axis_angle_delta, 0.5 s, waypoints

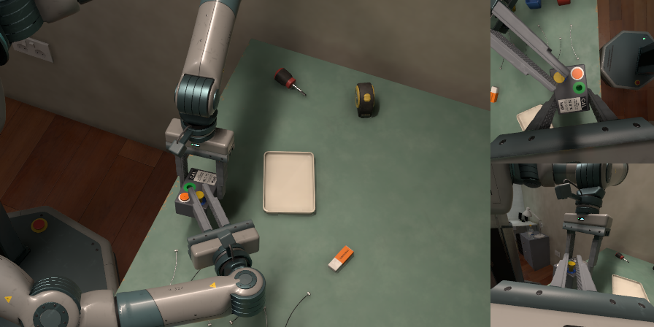R 509 213 170, -78 59 -19, 61 79 -8, 18. L 484 258 107, 9 -15 -98, -97 -25 -5, 70. Camera 1029 -449 1573, -29 46 -84, 85 53 0

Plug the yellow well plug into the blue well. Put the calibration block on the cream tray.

right position: 0.1 -0.3 -2.1; rotation: -0.10 -0.99 0.02 0.7; gripper: 0.0
left position: 0.0 0.0 0.3; rotation: -0.87 -0.49 0.04 0.9; gripper: 6.0
